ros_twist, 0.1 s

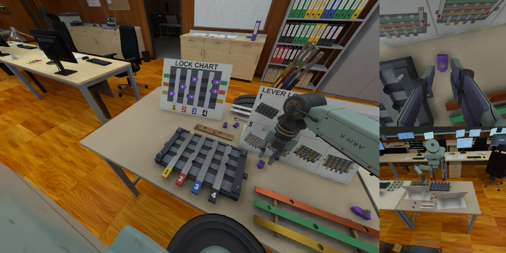R 635 -117 67, 0 0 -100, -20 -98 0, 28. Base. Camera 230 37 513, 65 32 -68, 44 -90 0

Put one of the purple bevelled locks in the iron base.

twist: {linear: {x: 0.010, y: -0.001, z: -0.081}, angular: {x: 0.00, y: 0.00, z: 0.00}}
gripper: {position: 0.028}
cmd_vel: {linear: {x: 0.000, y: 0.000}, angular: {z: 0.00}}
